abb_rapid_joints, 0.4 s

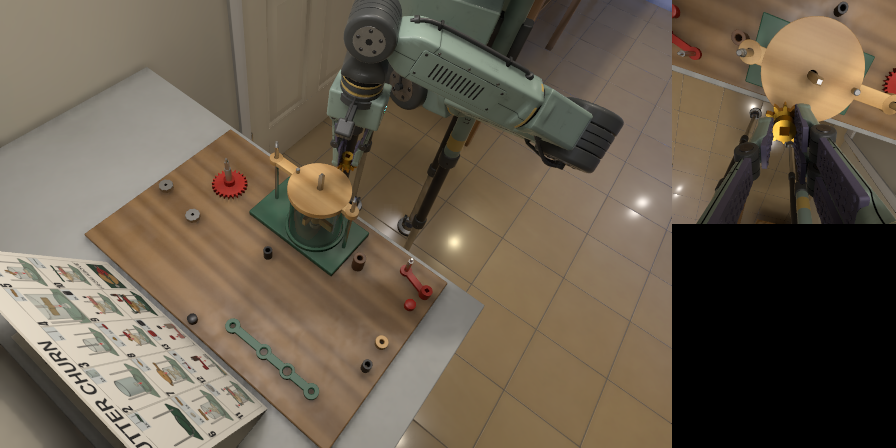R joints -59 109 52 127 -130 -106 97, 506 -59 229, -1 0 -100, 4 -100 0, 19. Torso joints 618. Base. Camera 1025 50 807, -54 -11 -84, -36 93 11
MoveAbsJ [-58.8,108.9,51.9,126.6,-129.6,-106.1,97.4], vmax, fine, tool0;
g_MoveTo 18.7;
Set_torso [618.4];
Set_base [0.0,0.0,0.0];

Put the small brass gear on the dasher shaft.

MoveAbsJ [-52.3,108.7,52.7,122.7,-127.7,-108.0,109.6], vmax, fine, tool0;
g_MoveTo 11.1;
Set_torso [619.5];
